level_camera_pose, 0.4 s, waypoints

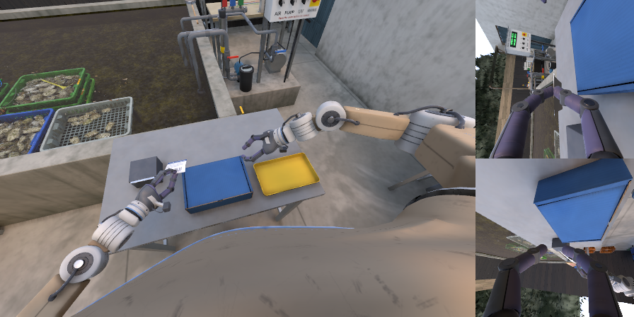R 28 519 351, -71 69 9, -10 3 -99, 24, tips 0 -20 146, 0 20 146. L -232 529 258, 36 32 88, 10 92 -37, 0, tips 0 4 145, 0 -6 146. Base. Camera 720, 0 85 52, 100 0 0
R507630338429569509490503401024t500500500i500500500 L442632314536532588510592463000t500500500i500500500 B500500500

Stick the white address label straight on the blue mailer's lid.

R507630338429569509490503401023 L478634314537541583513587452000t500480488i500530481
